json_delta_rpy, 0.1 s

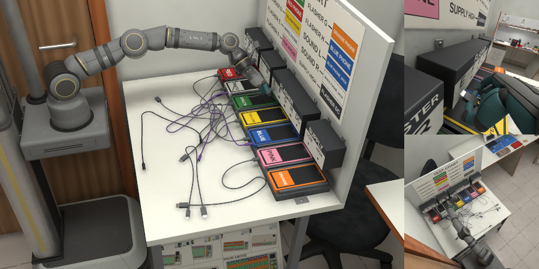R 733 -99 911, 55 -2 -83, 0 -100 3, 2, tips 15 31 90, 15 53 90, 5 38 53. Base. Camera 253 -1234 1760, 16 74 -65, 97 -22 -1

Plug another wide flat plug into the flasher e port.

{"arm": {"position": {"x": -0.5, "y": -0.2, "z": 1.2}, "grip": 0.00}}
